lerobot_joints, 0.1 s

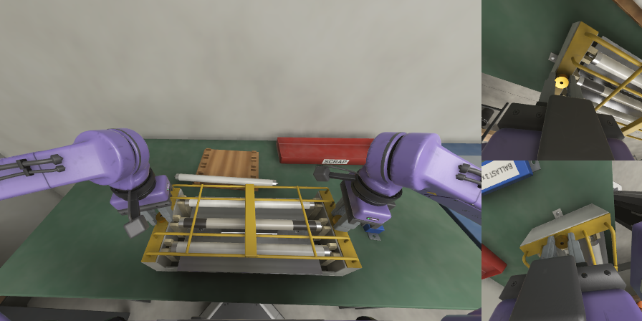R joints 90 77 119 141 -13 -138 -136, 302 -241 108, 0 0 -100, -97 24 0, 26. L joints 149 64 59 139 -23 -107 115, 312 195 106, -1 0 -100, 23 -97 0, 26. Torso joints 625. Base. Head 0 46. Camera 131 0 489, 70 0 -72, 0 -100 0
{"right_j1.pos": 90.4, "right_j2.pos": 77.1, "right_j3.pos": 119.3, "right_j4.pos": 141.5, "right_j5.pos": -13.4, "right_j6.pos": -138.2, "right_j7.pos": -135.5, "right_grip.pos": 27, "left_j1.pos": 148.9, "left_j2.pos": 63.7, "left_j3.pos": 58.7, "left_j4.pos": 138.6, "left_j5.pos": -22.7, "left_j6.pos": -107.3, "left_j7.pos": 114.9, "left_grip.pos": 27, "t1.pos": 625.4, "forward.pos": 0.0, "left.pos": 0.0, "turn_left.pos": 0.0, "pan.pos": -0.1, "tilt.pos": 45.8}

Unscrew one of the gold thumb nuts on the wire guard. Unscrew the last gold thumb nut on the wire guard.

{"right_j1.pos": 86.1, "right_j2.pos": 76.3, "right_j3.pos": 124.2, "right_j4.pos": 141.3, "right_j5.pos": -11.8, "right_j6.pos": -140.5, "right_j7.pos": -165.5, "right_grip.pos": 0, "left_j1.pos": 155.7, "left_j2.pos": 61.7, "left_j3.pos": 52.2, "left_j4.pos": 138.4, "left_j5.pos": -22.4, "left_j6.pos": -103.8, "left_j7.pos": 143.5, "left_grip.pos": 0, "t1.pos": 626.1, "forward.pos": 0.0, "left.pos": 0.0, "turn_left.pos": 0.0, "pan.pos": -0.2, "tilt.pos": 45.8}
